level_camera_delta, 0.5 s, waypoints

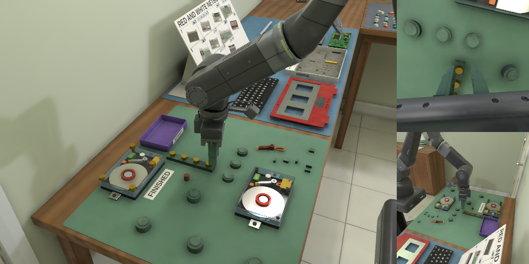R 29 562 666, 0 100 0, -15 0 -99, 25. Base. Camera 616, -1 59 81, 100 2 0

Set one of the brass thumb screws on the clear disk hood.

R487512511500528500500 B500500500
